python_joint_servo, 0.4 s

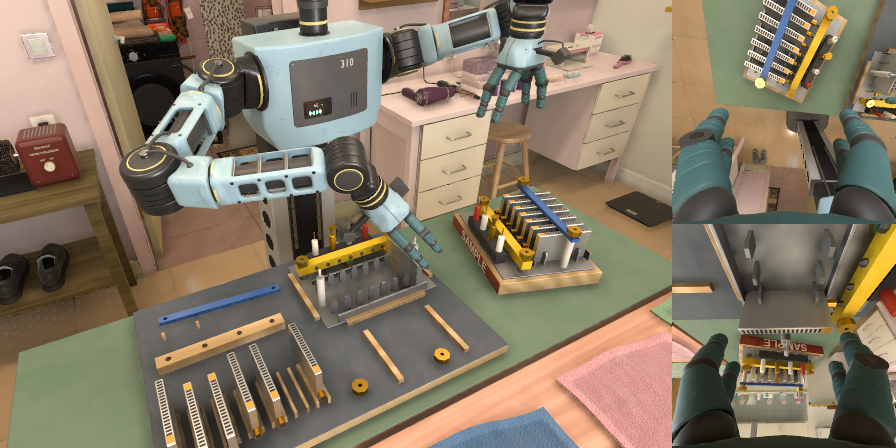R joints 70 48 -74 111 -87 63 64, 451 -43 117, 6 58 -81, -99 10 0, 112, tips 18 -67 131, 19 67 131, -19 61 133, -19 -60 133. L joints 116 60 -88 110 -69 108 -36, 407 246 292, 0 0 -100, 0 -100 0, 112, tips 19 66 131, 19 -66 131, -19 -66 131, -19 66 131. Torso joints 728. Base. Camera 964 -510 607, -71 43 -56, 53 85 -3
right.servo_j([1.217, 0.841, -1.289, 1.943, -1.519, 1.099, 1.112])
right.gripper.move(0.112)
right.move_thumb(0.018, -0.067, 0.131)
right.move_index(0.019, 0.067, 0.131)
right.move_middle(-0.019, 0.061, 0.133)
right.move_ring(-0.019, -0.060, 0.133)
left.servo_j([2.024, 1.053, -1.532, 1.926, -1.197, 1.890, -0.633])
left.gripper.move(0.112)
left.move_thumb(0.019, 0.066, 0.131)
left.move_index(0.019, -0.066, 0.131)
left.move_middle(-0.019, -0.066, 0.131)
left.move_ring(-0.019, 0.066, 0.131)
torso.move(0.728)
base.move(0.000, 0.000, 0.000)

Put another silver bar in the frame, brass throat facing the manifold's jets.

right.servo_j([1.322, 0.929, -1.246, 1.807, -1.421, 1.357, 0.944])
right.move_thumb(0.018, -0.066, 0.131)
right.move_index(0.019, 0.066, 0.131)
right.move_middle(-0.019, 0.065, 0.131)
right.move_ring(-0.019, -0.065, 0.132)
